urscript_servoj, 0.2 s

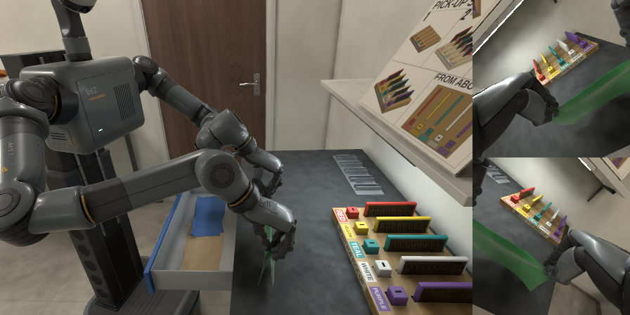R joints 40 49 -38 95 47 -63 27, 675 -209 957, 0 1 -100, 96 28 0, 0, tips 16 34 123, 23 47 124, 6 47 124, -13 47 121. L joints 50 16 -54 89 14 -95 79, 619 -20 957, 0 0 -100, -96 -29 0, 0, tips 17 -36 123, 24 -50 125, 6 -47 124, -13 -47 121. Torso joints 689. Base. Camera 753 -622 1379, -31 84 -45, 94 33 -5
servoj([0.6995, 0.8577, -0.6697, 1.6598, 0.8205, -1.1070, 0.4693]) # right
rq_move(255) # right
set_thumb([0.016, 0.034, 0.123]) # right
set_index([0.023, 0.047, 0.124]) # right
set_middle([0.006, 0.047, 0.124]) # right
set_ring([-0.013, 0.047, 0.121]) # right
servoj([0.8794, 0.2865, -0.9401, 1.5581, 0.2496, -1.6602, 1.3719]) # left
rq_move(255) # left
set_thumb([0.017, -0.036, 0.123]) # left
set_index([0.024, -0.050, 0.125]) # left
set_middle([0.006, -0.047, 0.124]) # left
set_ring([-0.013, -0.047, 0.121]) # left
set_torso([0.689])
set_base([0.000, 0.000, 0.0000])

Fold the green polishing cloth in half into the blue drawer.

servoj([0.6578, 0.8746, -0.6654, 1.7485, 0.7894, -1.1307, 0.5221]) # right
set_thumb([0.021, 0.065, 0.109]) # right
set_index([0.022, 0.028, 0.114]) # right
set_middle([0.006, 0.037, 0.118]) # right
servoj([0.8363, 0.3316, -0.9498, 1.6616, 0.2465, -1.7015, 1.3909]) # left
set_thumb([0.021, -0.067, 0.109]) # left
set_index([0.022, -0.029, 0.115]) # left
set_middle([0.006, -0.038, 0.119]) # left
set_torso([0.690])
